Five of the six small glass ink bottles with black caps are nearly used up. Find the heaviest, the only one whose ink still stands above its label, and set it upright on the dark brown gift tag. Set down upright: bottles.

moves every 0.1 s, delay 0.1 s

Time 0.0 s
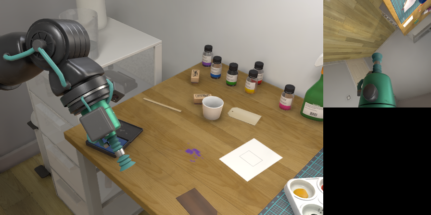C536 R488588334549573452587458525040e442562361

hold
R502501505
R505503514
R510504524
R513506532
R517507541
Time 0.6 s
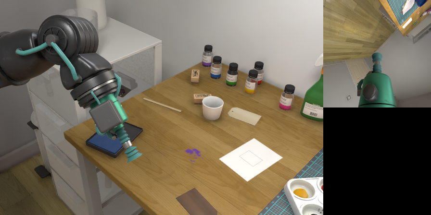C536 R492590344549573452587458524040e445563369

R519508547
R521509551
R520510550
R520509551
R520509549
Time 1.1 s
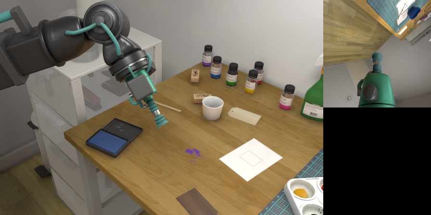C536 R502594370549573452587458524040e455567391

R520510550
R520510550
R520510550
R520509549
R520510549
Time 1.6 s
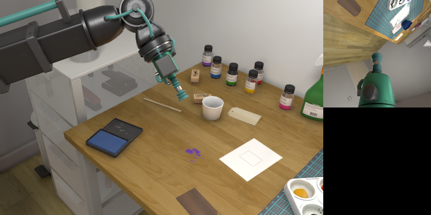C536 R514600400549573452587458524040e466570414

R521510550
R521510551
R520511550
R519511549
R520510549
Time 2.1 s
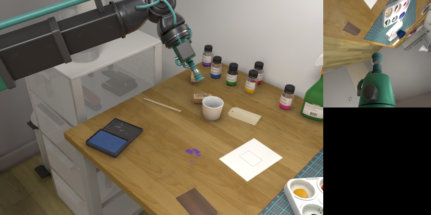C536 R524606427549573452587458524040e477575438

R520511549
R520511550
R520511550
R520512551
R520512549501500501500
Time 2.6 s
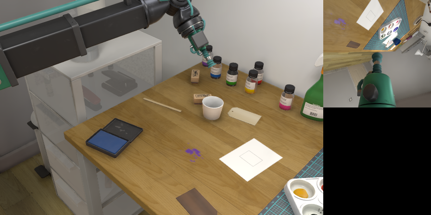C536 R533611451549573452587458524040e488580462

R520512549503500503500
R520513550505500505500
R520513549507500507500
R520513550509500509500
R520513549511500510500
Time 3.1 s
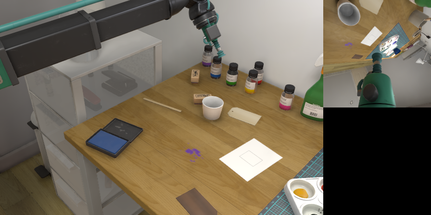C536 R544618478541582459591465520040e503582484

R520514548512500511500
R520515548512500511500
R519516548512500511500
R519518549512499512500
R519520548512499512500
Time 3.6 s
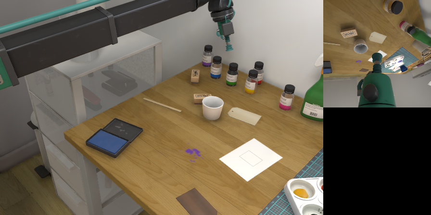C536 R554627505522595478597481515040e523583501

R519521546512500511500
R517522542511500511500
R514522534510500510500
R509521523508500508500
R505518513507500506500
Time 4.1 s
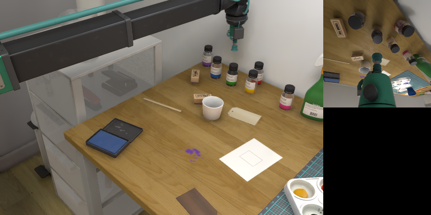C536 R562639524503600496599497513040e539591512

R502512506504500503500
R501505502502500501500
R500501500
hold
hold
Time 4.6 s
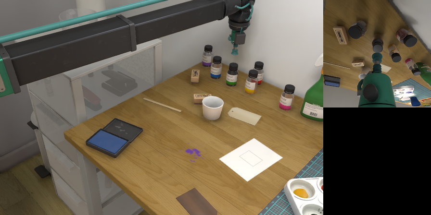C536 R562642526500600500599500513040e541594512

hold
R501509498
R502518496
R501521497
R500518499500500500460
R500513500
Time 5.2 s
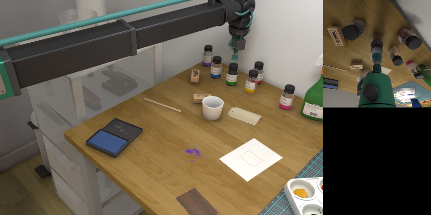C536 R563649525500600500599500513040e542601511

R501510500
R500507499
R500505499
R500503500
R500503500
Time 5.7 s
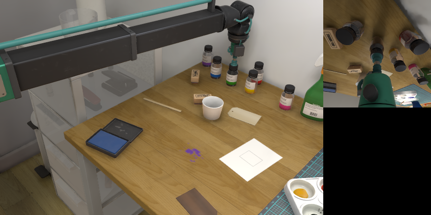C536 R563653525500600500599500513000e542604511

hold
hold
R500498499
R499491498
R498480495
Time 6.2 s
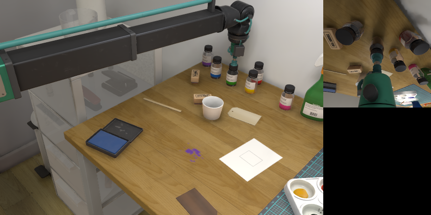C536 R563652525500600500599500513000e542603511

R497473492
R497475489
R496482487
R497491491
hold
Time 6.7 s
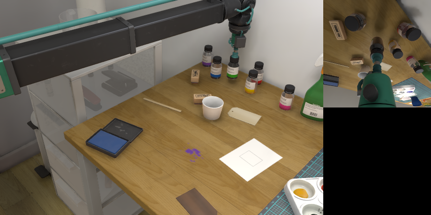C536 R561641520500600500599500513000e540594506

hold
hold
R499499499
R497496492
R494492482
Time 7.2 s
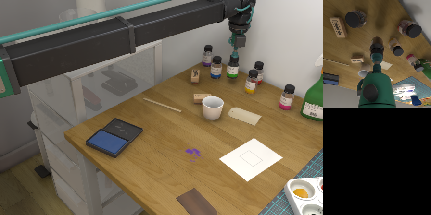C536 R561641519500600500599500513000e540593505

R490489471
R488488463
R486487455
R484488448
R483490446
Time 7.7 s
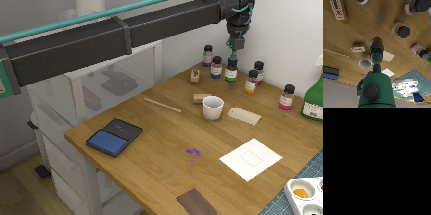C536 R555635498500600500599500513000e533588485

R483492445
R483494447
R483496446
R483497445
R483498446
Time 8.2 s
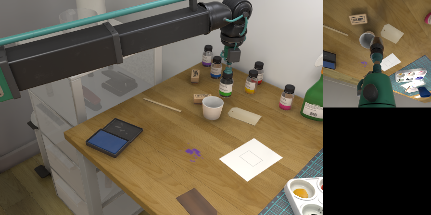C536 R547632471500600500599500513000e523586458

R483500446
R483502447
R483503445
R483504445
R483505445
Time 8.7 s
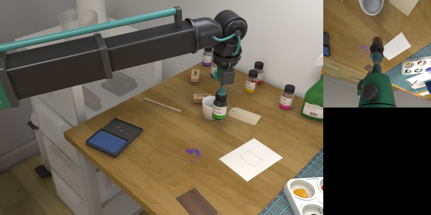C536 R538633442500600500599500513000e513587431

R483506447
R483507447
R484508447
R484509447
R484511447
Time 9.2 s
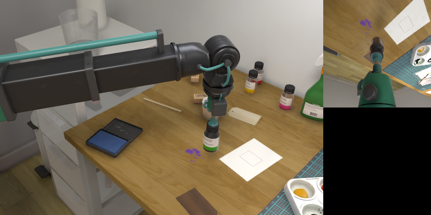C536 R530637413500600500599500513000e504591406

R484513450
R486514455
R488515462
R490515469
R493516479
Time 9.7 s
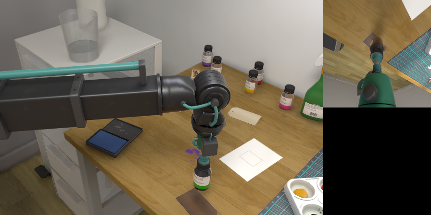C536 R523644389500600500599500513000e497597387

R496517487
R498514494
R499509499
R500506501
R500505500
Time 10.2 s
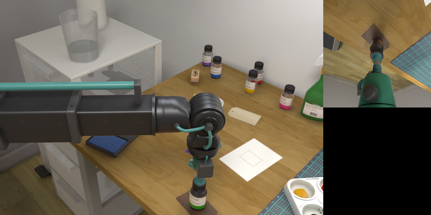C536 R521651385500600500599500513000e496603384

hold
hold
hold
R500501500500500501530
hold
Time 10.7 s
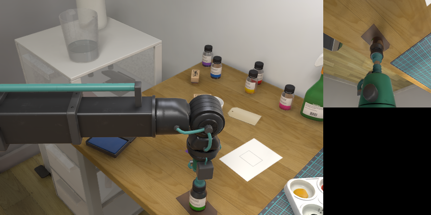C536 R521652385500600500599500513000e496603384

hold
hold
hold
hold
R500498500
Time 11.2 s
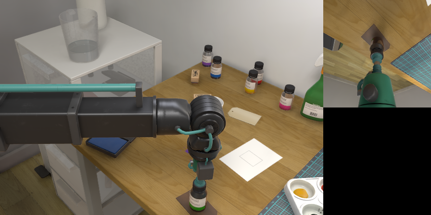C536 R521652385500600500599500513040e496604384

R500493500
R499485500500500495500
R497477500500500487500
R494472500500500482500
R492471500501500481500
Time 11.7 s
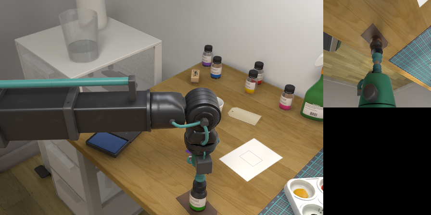C536 R521645385512599500598488513040e488596384

R492471500501500480500
R492473500500500480500
R491475500500500480500
R491478499500500480500
R490481499501500480500
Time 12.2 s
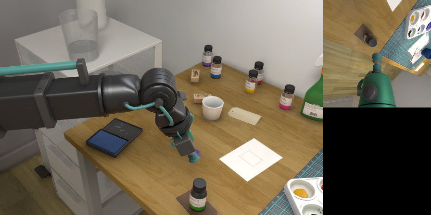C536 R516630385546589501588454513040e467590383

R490485500501500480500
R493490500500500484500
R496495500
hold
hold
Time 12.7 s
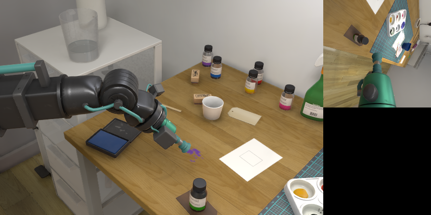C536 R512625384567574502574433512040e455591382

hold
hold
hold
hold
hold
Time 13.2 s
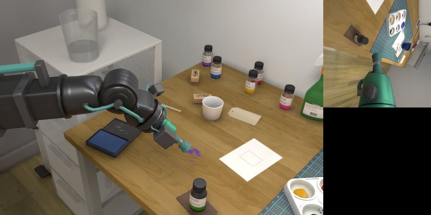C536 R512625384567574502574434512040e455591382

hold
hold
hold
hold
hold
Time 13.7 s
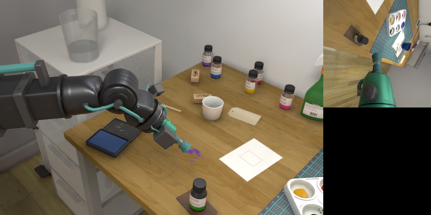C536 R512625384567574502574434512040e455591382

done
